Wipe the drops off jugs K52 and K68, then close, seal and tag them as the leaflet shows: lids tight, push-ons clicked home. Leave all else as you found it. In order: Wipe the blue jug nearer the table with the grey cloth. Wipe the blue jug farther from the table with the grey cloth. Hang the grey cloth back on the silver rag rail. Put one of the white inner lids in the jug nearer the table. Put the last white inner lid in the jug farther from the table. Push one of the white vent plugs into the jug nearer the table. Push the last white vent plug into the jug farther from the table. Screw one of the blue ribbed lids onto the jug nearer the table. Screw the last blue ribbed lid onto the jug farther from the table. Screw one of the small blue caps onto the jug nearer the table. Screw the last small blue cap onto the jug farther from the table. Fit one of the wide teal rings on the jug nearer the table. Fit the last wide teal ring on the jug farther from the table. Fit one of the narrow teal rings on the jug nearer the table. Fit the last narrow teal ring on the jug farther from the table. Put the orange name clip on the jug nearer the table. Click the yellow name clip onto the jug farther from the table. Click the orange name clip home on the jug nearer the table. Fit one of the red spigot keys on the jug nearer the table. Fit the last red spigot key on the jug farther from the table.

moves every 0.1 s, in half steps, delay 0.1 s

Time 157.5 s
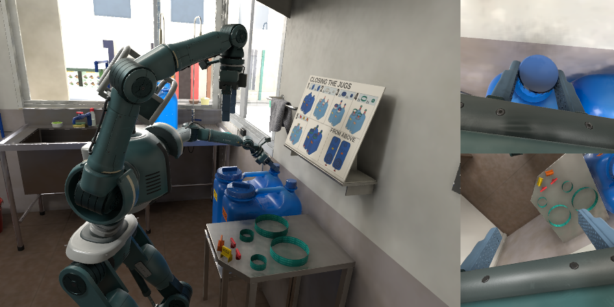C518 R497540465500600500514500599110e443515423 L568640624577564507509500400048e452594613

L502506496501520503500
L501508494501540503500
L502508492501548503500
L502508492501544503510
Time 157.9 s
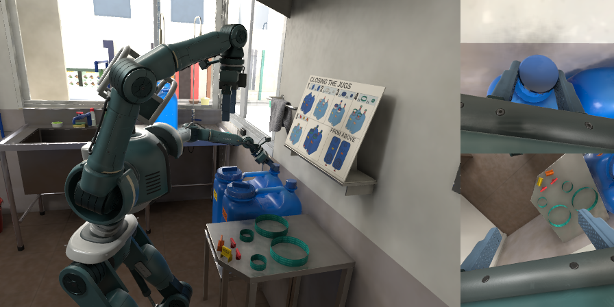C518 R497541465500600500514500599110e443515423 L568640624577564493491500400048e454596613

L502508492502528501507
L503506495502512501500
hold
L499498502500496500500
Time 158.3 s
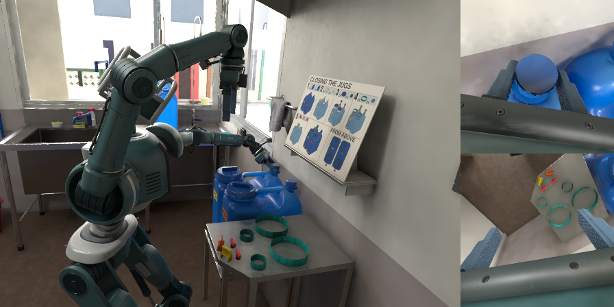C518 R498541465500600500514500599110e443515423 L569641623574564480474500403055e456599611

L497500501499482497500
L495500502499468493500
L491496500500466491500
L491498500499470493500
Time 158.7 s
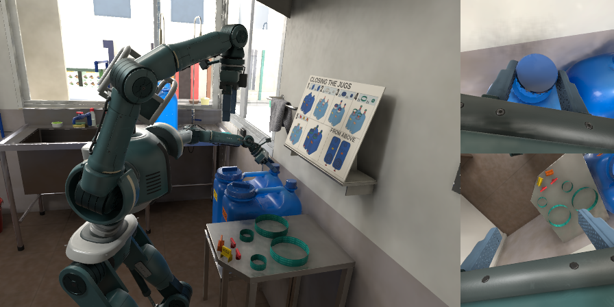C518 R498541465500600500514500599110e443515423 L568641623579561492490501401055e452593614

L494498499499472493500
L494498499499472493500
L492500498499470493500
L491500500499470493500
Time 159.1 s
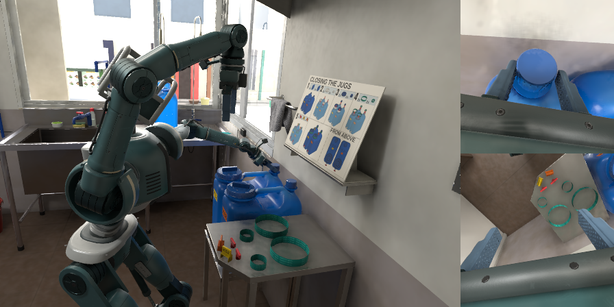C518 R498541465500600500514500599110e443515423 L566640623581557509511501401055e449589614

L495498497499474493500
L498496490500484496500
L509498487
L527500492
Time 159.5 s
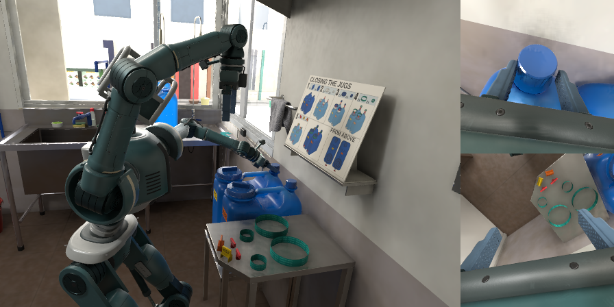C518 R498541465500600500514500599110e443515423 L565640623581554523527501404056e449590614

L539500498
L544500498
L538498502
L519498512
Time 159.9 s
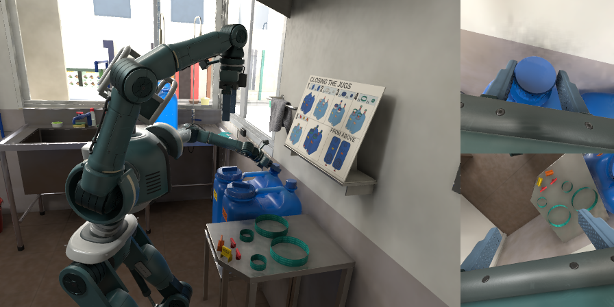C518 R498540466500600500514500599110e443515423 L572641625581554523527501404056e454598612

L498498517
L477498510
L464498499
L459500492
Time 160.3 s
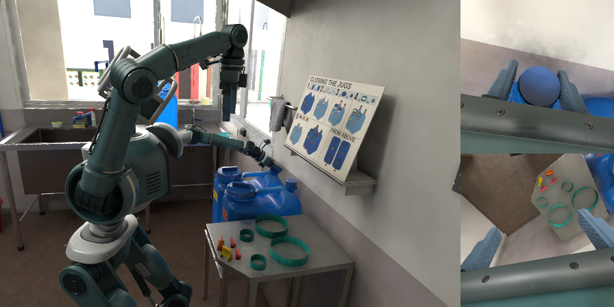C518 R498541465500600500514500599110e443515423 L570640626581554521526500403055e452594613

L465500489
L484500478
L508500472
L527500487
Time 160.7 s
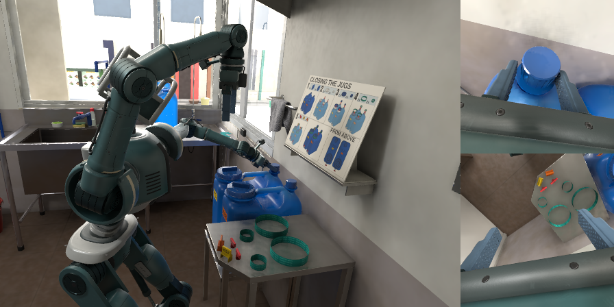C518 R497540465500600500514500599110e443515423 L565640623581554522526500403055e449590614

L540500496
L546500499
L538500502
L519500512
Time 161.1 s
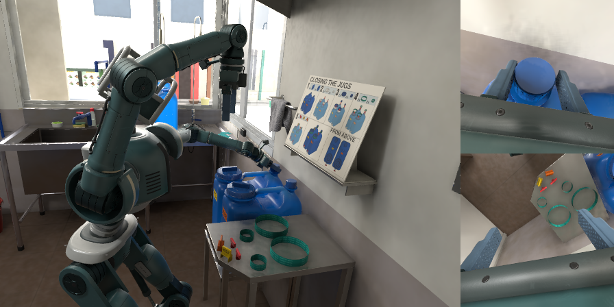C518 R498541465500600500514500599110e443515423 L572640625581554523527500404056e454598612

L496500516
L477500510
L464500499
L459500492
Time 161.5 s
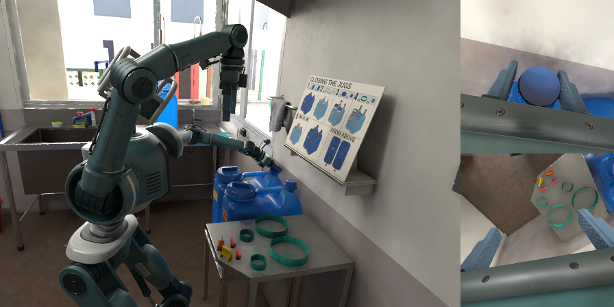C518 R498541465500600500514500599110e443515423 L570640626581554521526500403055e452594613

L465500489
L484500478
L507500474
L527502487
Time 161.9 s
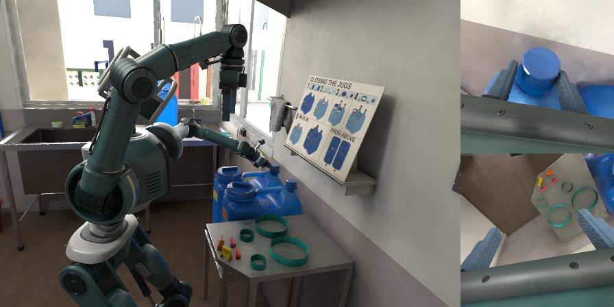C518 R497540465500600500514500599110e443515423 L565640623581554522526500403055e449590614

L540500496
L544500498
L539500495
L525500491
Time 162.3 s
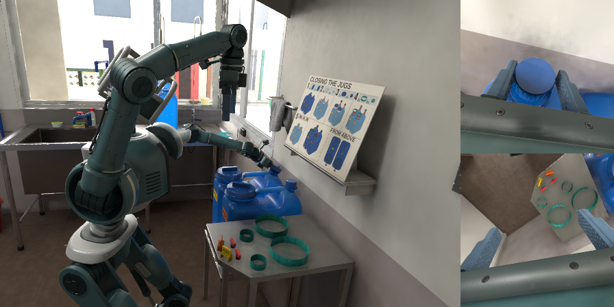C518 R498541465500600500514500599110e443515423 L572641625581554523527501404056e454598612

hold
hold
L499500502
L494500515
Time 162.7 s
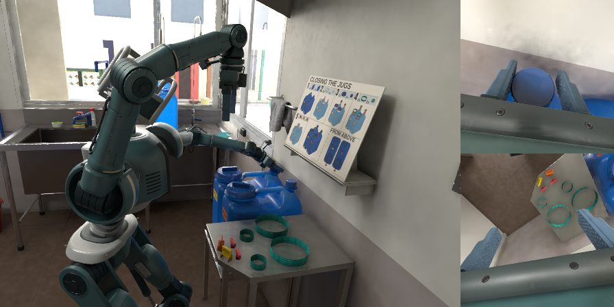C518 R497540465500600500514500599110e443515423 L574641625581554522526500404056e455599612

L480500512
L467500503
L461500493
L463500489
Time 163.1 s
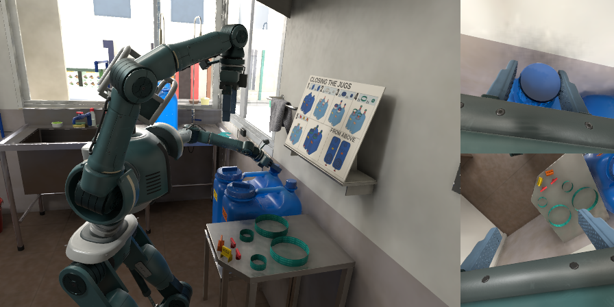C518 R498541465500600500514500599110e443515423 L569641626581554521525500403055e451592614

L478500482
L501500473
L521502482
L537500494
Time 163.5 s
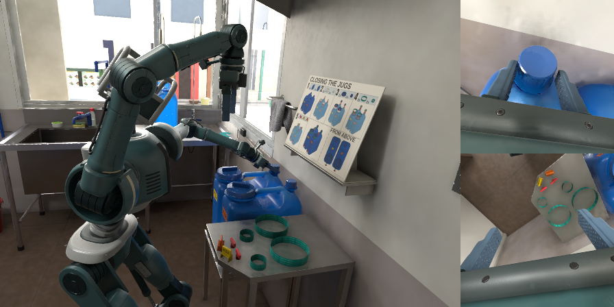C518 R497540465500600500514500599110e443515423 L566641623581554523527501404056e450591614

L544500498
L541500499
L525500509
L504500518
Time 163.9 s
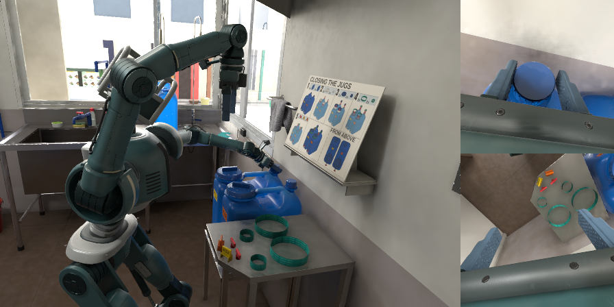C518 R498541465500600500514500599110e443515423 L573641625581554523527500404056e455599612

L482500513
L465500502
L459500492
L463500489
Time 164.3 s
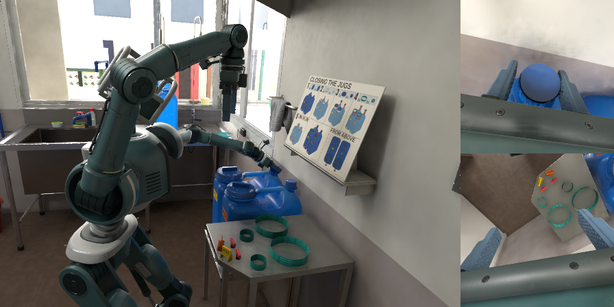C518 R498541465500600500514500599110e443515423 L569641626581554521525500403055e451592614

L481500481
L501500473
L521502482
L535500493
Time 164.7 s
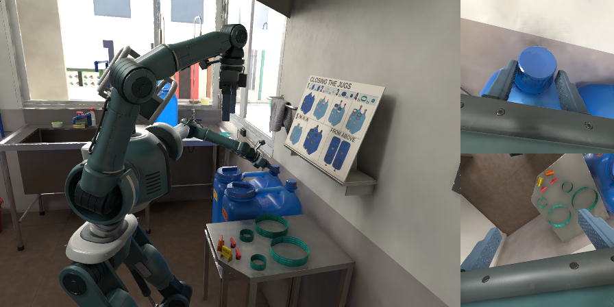C518 R497540465500600500514500599110e443515423 L566641623581554523527501404056e450591614

L544500498
L543500500
L525500509
L502500517
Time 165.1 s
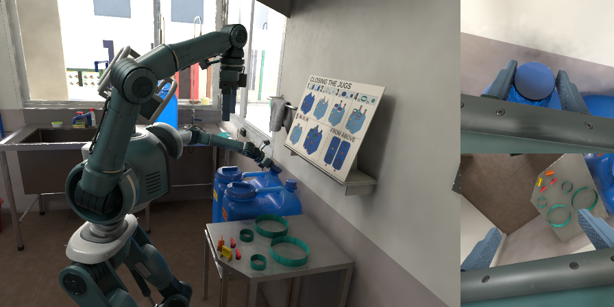C518 R498541465500600500514500599110e443515423 L573641625581554523527500404056e455599612

L482500513
L467500503
L461500493
L463500494500498500500
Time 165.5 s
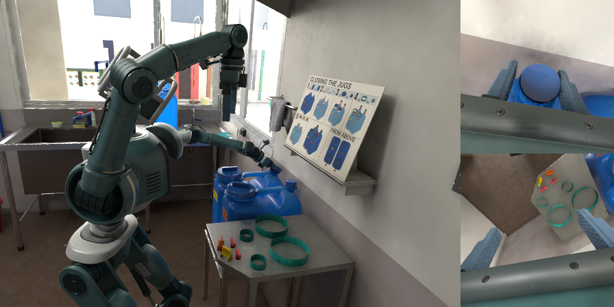C518 R498541465500600500514500599110e443515423 L569641626581554521526500403055e451593614

L482500495500490500500
L504500497500480500500
L514498498500476500500
L515500497500478500482
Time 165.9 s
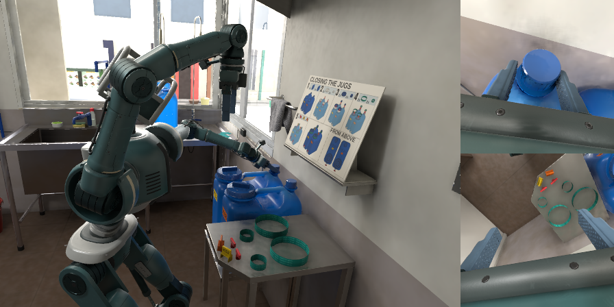C518 R498541465500600500514500599110e443515423 L566641625579554529535500406055e451594614

hold
L503500499500496500500
hold
L502500496500502500500
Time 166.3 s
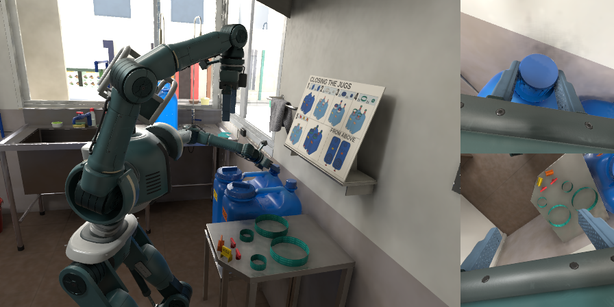C518 R498541465500600500514500599110e443515423 L568641625576554535542500409048e453597613

L503500495500512500500
L504502493500526500500
L504502493500534500500
L505504491499536502500
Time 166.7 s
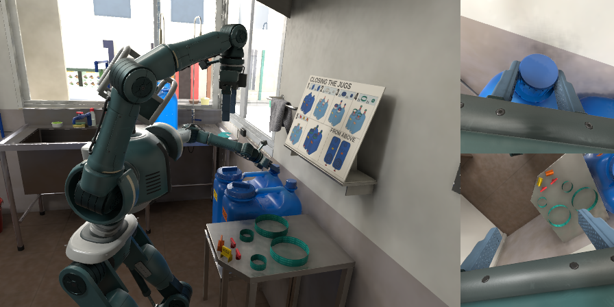C518 R497540465500600500514500599110e443515423 L568641625580554526531500405048e451593614

L503504490499536502500
L503504490500534500500
L503504490500530500500
L505502491500520500500
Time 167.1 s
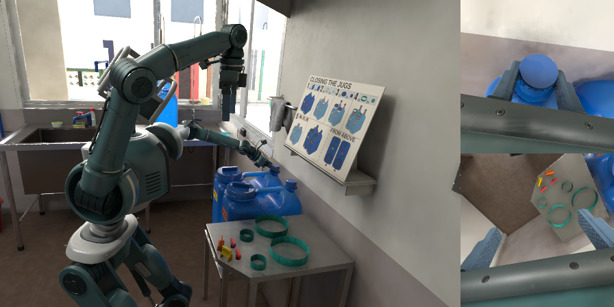C518 R497541465500600500514500599110e443515423 L568641624584554507508500400048e450591614

hold
hold
hold
L500500500500500500500
hold
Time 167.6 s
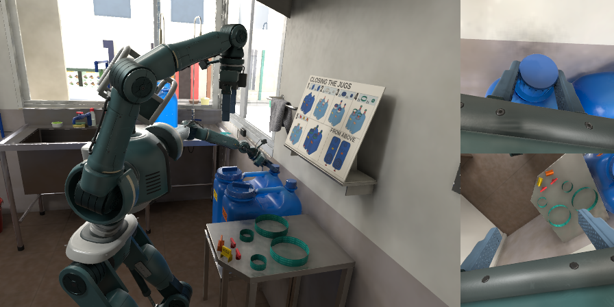C518 R497540465500600500514500599110e443515423 L568641624584554502503500400048e450591614

hold
hold
L500500500
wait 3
L500500500500500500510
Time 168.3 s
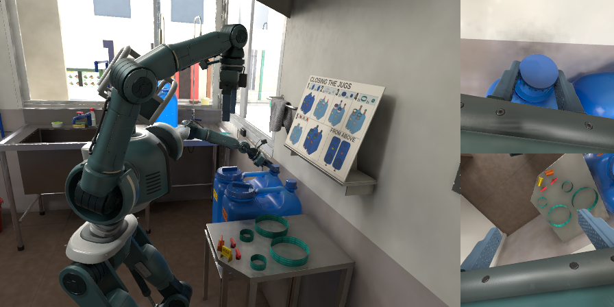C518 R498541465500600500514500599110e443515423 L568641624584554502503500400048e450591614

L500500500500500500507
hold
hold
hold
L496502500500492500500
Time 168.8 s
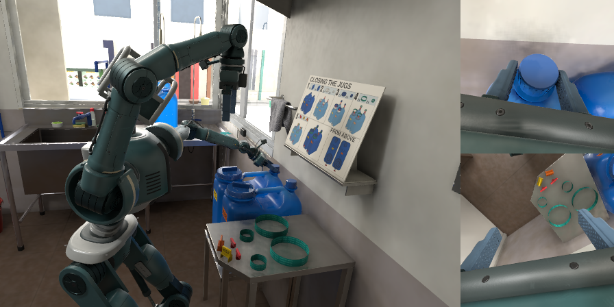C518 R498541465500600500514500599110e443515423 L568641624584554502503500400055e450591614

L492502498501484503500
L491502495500478500500
L489500499500472500500
L488500501500472500500
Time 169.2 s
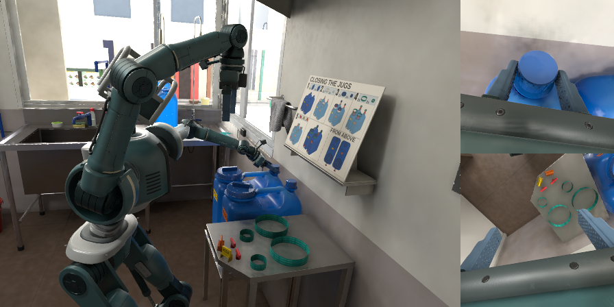C518 R498541465500600500514500599110e443515423 L566641623583554512515500401055e449589614

L496496495501482498500
L506498489
L521500495
L534500500
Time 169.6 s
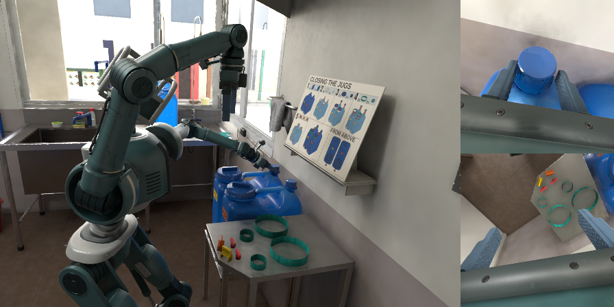C518 R497540465500600500514500599110e443515423 L566641623581554522526501404055e450591614

L544500503498502499500
L542500506
L526500516
L504500522
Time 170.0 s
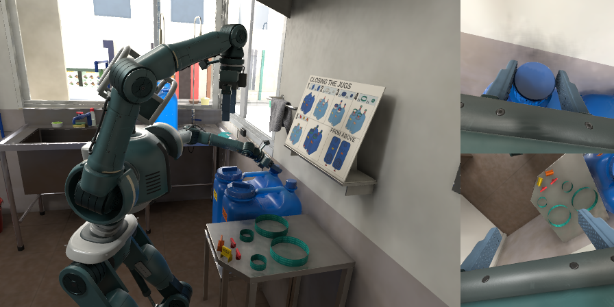C518 R497540465500600500514500599110e443515423 L573641625581554522526500403055e455599612

L482500518
L465500502
L455500499
L457500496
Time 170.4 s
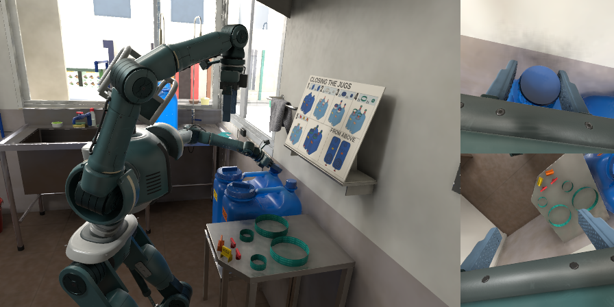C518 R498541465500600500514499599110e443515423 L570641626582554521525500403056e451593614

L473500486
L491500477
L516498483
L535500498
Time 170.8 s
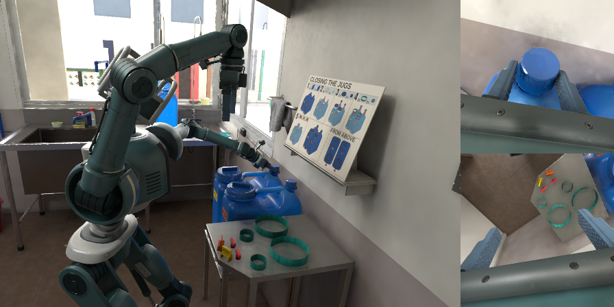C518 R497540465500600500514500599110e443515423 L566641623581554522526500403055e450591614

L543500504
L542500506
L524500515
L503502524
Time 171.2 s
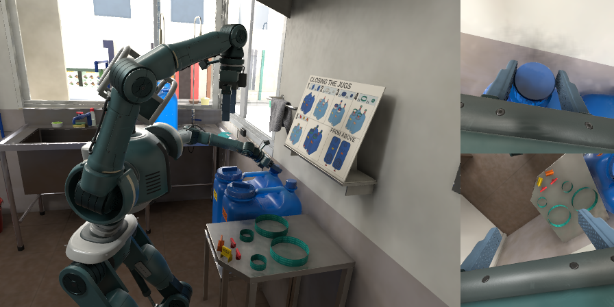C518 R497541465500600500514500599110e443515423 L573641625581554522526500403055e455599612

L482502518
L465500502
L454500498
L456500497502498501500
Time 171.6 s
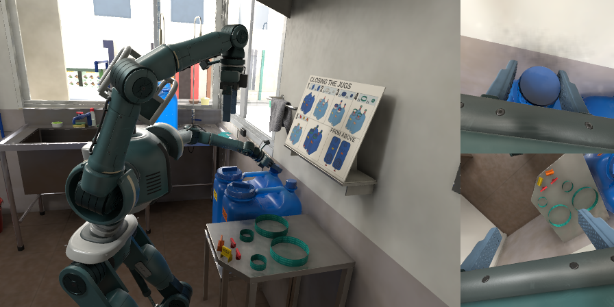C518 R498541465500600500514500599110e443515423 L570641626582554521525500403056e451593614

L478500500500488500500
L497500501500478500500
L510498503500476500500
L514498503500478500482
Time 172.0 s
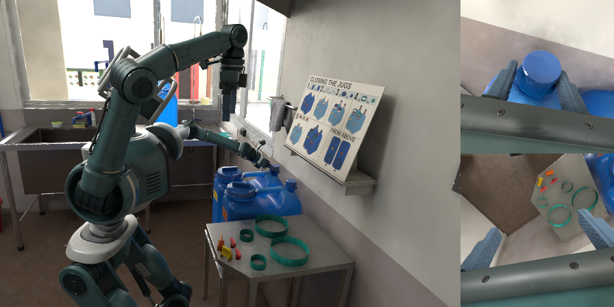C518 R497540465500600500514499599110e443515423 L566641625579554529535500406055e451594614

hold
L503500504502494501500
hold
L503500504500500500500
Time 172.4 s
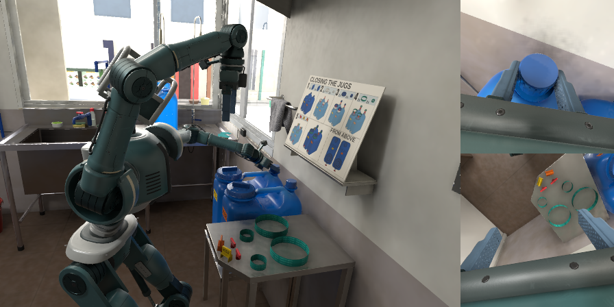C518 R497541465500600500514500599110e443515423 L568641625577554535542500409048e452596613

L503500504502512501500
L504502502502524501500
L504502500502532501500
L504502497501536503500
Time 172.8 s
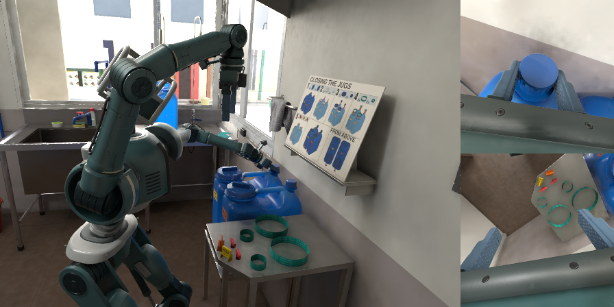C518 R497540465500600500514499599110e443515423 L568641625580554527533499405048e451594614

L502504496502540501500
L500502496502536501500
L497504496502534501500
L496502495501528498500
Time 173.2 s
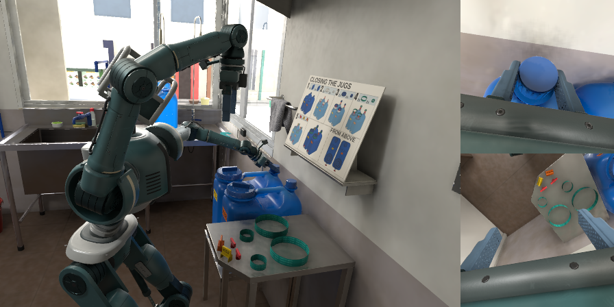C518 R498541465500600501514499599110e443515423 L569641624583555509511499401048e451593614

hold
hold
hold
L496502498502506501510
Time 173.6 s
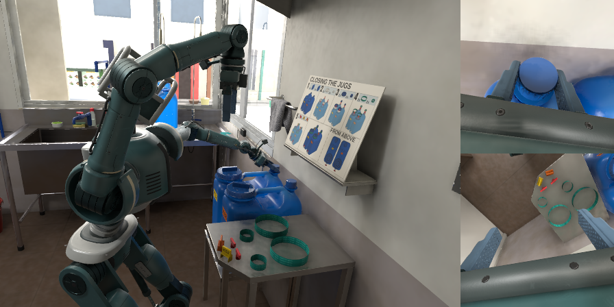C518 R498541465500600501514499599110e443515423 L569641624584554503504499400048e451592614

L499502497502506501509
hold
L498498495
L473490495
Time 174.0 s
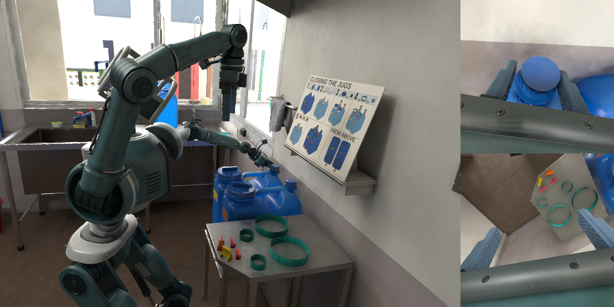C518 R498541465500600500514500599110e443515423 L569641624584554502503500400057e450592614

L444480495500504500461
L421472483501506503500
L415472464500512509500
L434486423501524521500
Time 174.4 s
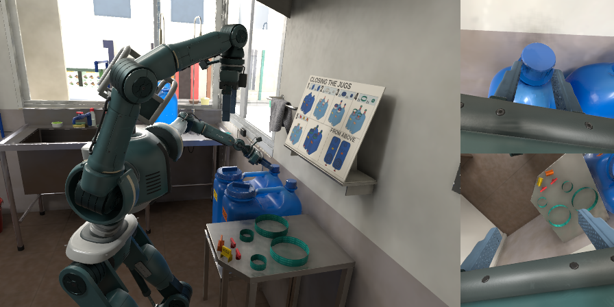C518 R498541465500600500514500599110e443515423 L556637622583555500499501400035e441574614

L459498384503536529500e486480497
L474508364505544534500e507500499
L477504364507546533500e520516501
L475506363512546533500
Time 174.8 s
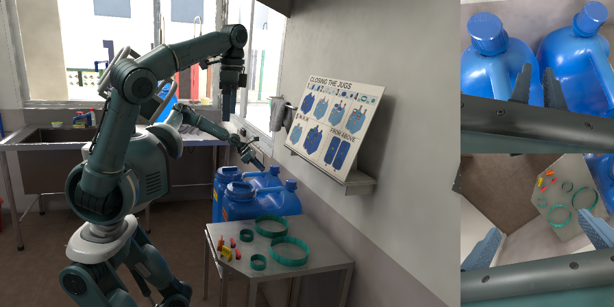C518 R498541465500600500514500599110e443515423 L547636598568571481473500404018e441572614

L476504365513546532500
L476506370516544531500
L475504376517542527500e574656484
L475504381520540526500e597654458
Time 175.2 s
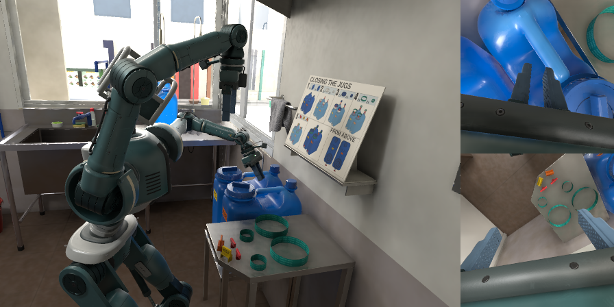C518 R498541465500600500514500599110e443515423 L542637569541587472443501418018e452594613

L476502377523542525500
L478508373525544525500
L476516377527544521500
L476526381528544519500e602526413
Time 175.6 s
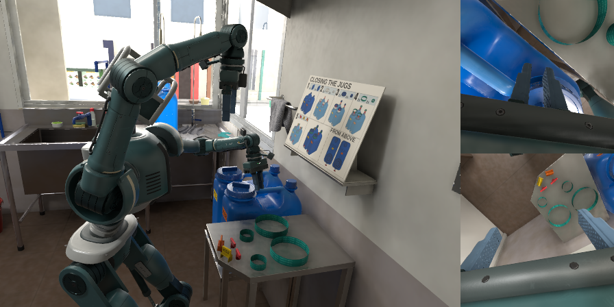C518 R498541465500600500514500599110e443515423 L537639543517596478420501440018e476614598

L477536384527542517500e592494419
L481544390527540514500e582472425
L483548403525536509500e570470426
L488552437518524505500e541492447
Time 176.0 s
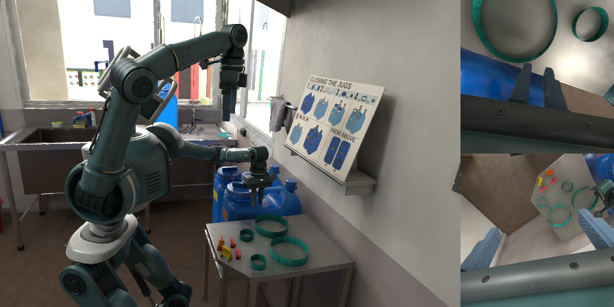C518 R498541465500600500514500599110e443515423 L532647519502600496406500467018e494610581

L494552472
L498536495501502503500
hold
hold
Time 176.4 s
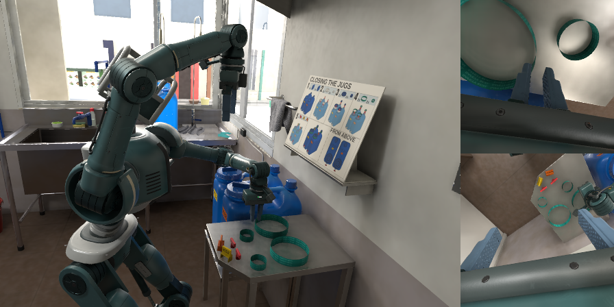C518 R498541465500600500514500599110e443515423 L531656514499600502403500474018e496612577

L500500500498500499500
hold
L500502500
L502516501
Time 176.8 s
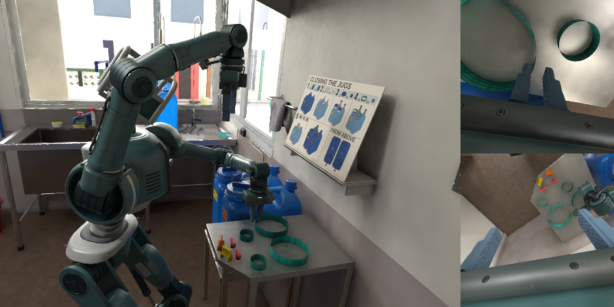C518 R498541465500600500514500599110e443515423 L531656514500600501403500474018e495612577

L505532503
L505530503
L502516501498500499482
L500506500
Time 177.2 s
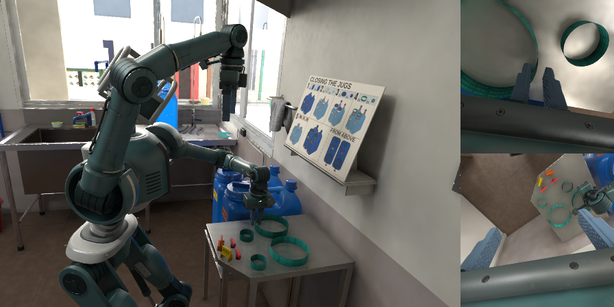C518 R498541465500600500514500599110e443515423 L532661514500600501403500474018e494614578

hold
L502502501
hold
hold
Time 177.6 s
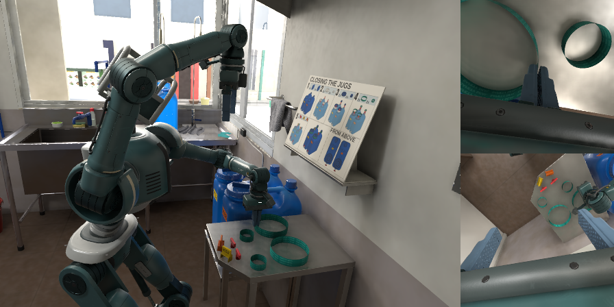C518 R498541465500600500514500599110e443515423 L532661514500600501403500474002e494614578

hold
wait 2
L500474500
L499442502
L495412506e512454506
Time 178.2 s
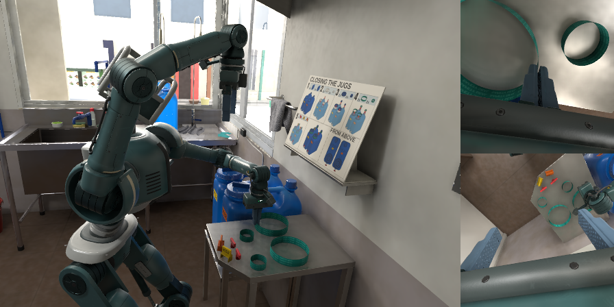C518 R498541465500600500514500599110e443515423 L532655514500600501403500474002e495612578

L485400515e510428519
L472404537e492424541
L454414557502500501500e471428559
L443424570e456438567
